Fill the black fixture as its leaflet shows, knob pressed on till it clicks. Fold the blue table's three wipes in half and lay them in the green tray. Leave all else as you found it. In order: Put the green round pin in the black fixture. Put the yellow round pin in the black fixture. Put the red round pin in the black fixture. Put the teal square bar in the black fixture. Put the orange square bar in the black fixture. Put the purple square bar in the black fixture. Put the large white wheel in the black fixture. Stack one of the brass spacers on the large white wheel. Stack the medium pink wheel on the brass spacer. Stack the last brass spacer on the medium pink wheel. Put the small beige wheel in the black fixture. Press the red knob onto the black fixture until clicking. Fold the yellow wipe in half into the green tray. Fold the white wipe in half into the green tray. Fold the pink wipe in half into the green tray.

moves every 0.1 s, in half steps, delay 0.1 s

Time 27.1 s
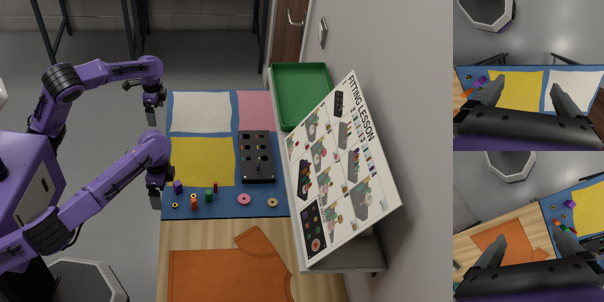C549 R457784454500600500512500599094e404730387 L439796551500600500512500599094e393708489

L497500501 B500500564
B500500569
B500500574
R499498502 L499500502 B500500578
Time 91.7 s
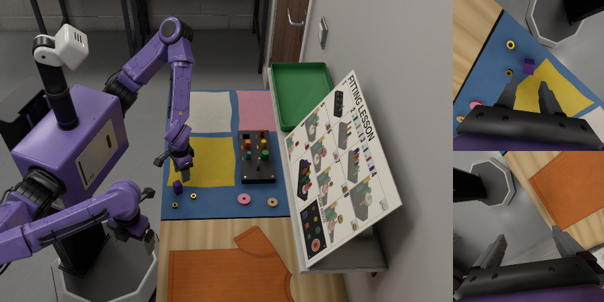C549 R442783409499600500593501462094e367734372 L466824500501600501447499585044e463722570

L491554489
L499542496
L500528500
L500514500
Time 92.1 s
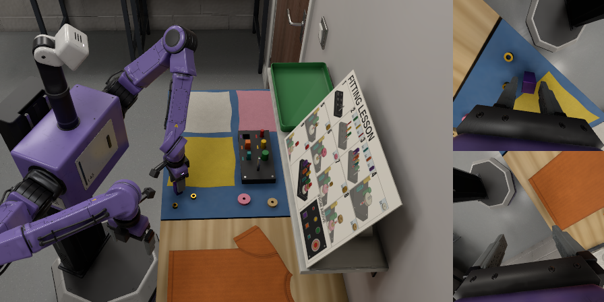C549 R442783409499600500593501462094e367734372 L462833498500600501446499584044e467723560

hold
hold
hold
L500498500500500500460
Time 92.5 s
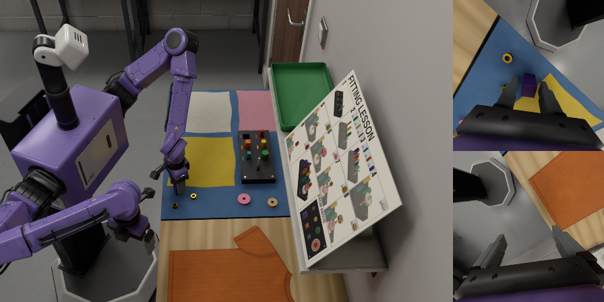C549 R442783409499600500593501462094e367734372 L462836497500600500446500584044e468724559

L500498500500500500460
L500500500500500500471
Le503504505
L500500500
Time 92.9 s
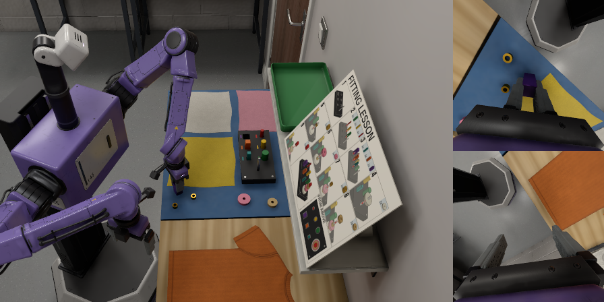C549 R442783409499600500593501462094e367734372 L462835497500600500446500584024e467724559

hold
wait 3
L500494500
L501484502
L503468503
